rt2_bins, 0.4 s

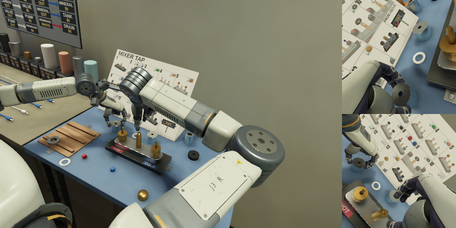R 535 -1 160, 0 -1 -100, 95 30 0, 42, tips 15 18 124, 24 76 126, 6 76 125, -10 40 66, -22 39 60. L 614 174 36, 0 0 -100, -76 64 0, 38, tips 15 -19 124, 24 -73 125, 6 -72 126, -10 -43 56, -22 -41 51. Base. Camera 38 -308 576, 79 31 -53, 43 -89 12

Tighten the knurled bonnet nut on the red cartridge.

0 128 152 122 127 127 186 141 128 128 128 128 128 128 128 128 128 128 128 128 128 128 128 128 128 128 128 128 128 193 129 127 128 128 128 128 128 128 128 128 128 128 128 128 128 128 128 128
